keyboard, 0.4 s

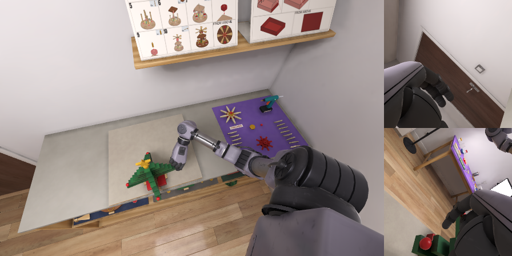R -89 810 282, -47 88 -12, 7 -10 -99, 27, tips 15 18 124, 23 76 125, 5 43 74, -11 40 66, -27 38 59. L -422 549 -168, -64 72 27, 57 67 -47, 42, tips 15 -18 124, 23 -76 125, 5 -75 125, -13 -76 122, -34 -76 109. Base. Head -60 58. Camera 944, 0 84 54, 100 0 0

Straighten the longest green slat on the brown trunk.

R> f28 s2 i1 L> x1
